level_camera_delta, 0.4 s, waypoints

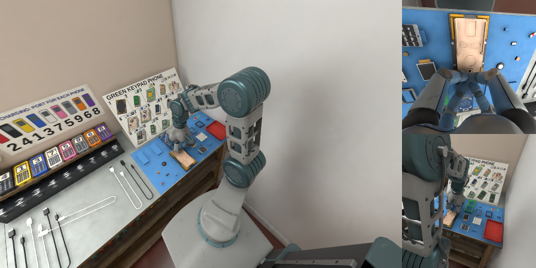R -125 621 448, -19 98 -6, -98 -19 2, 9, tips 0 -16 157, 12 0 156, 0 12 156, -15 0 157. Base. Camera 665, 0 76 65, 100 0 0

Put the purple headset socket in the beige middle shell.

R500500500500499499501t500500499i503500500m500502500r500500500 B500500500
